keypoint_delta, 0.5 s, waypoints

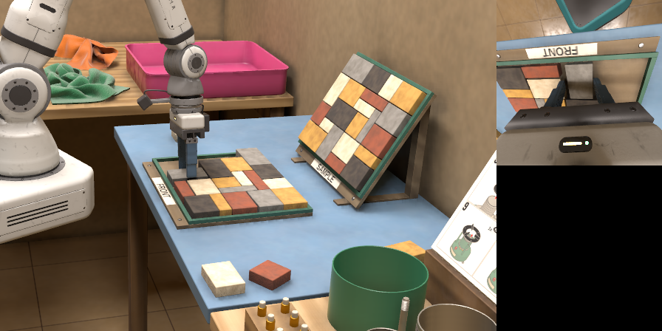R -97 622 1537, 5 99 -13, -31 14 94, 54. Camera 661, 2 37 93, 100 -5 0

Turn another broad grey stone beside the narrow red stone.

R503500489499501505502500496
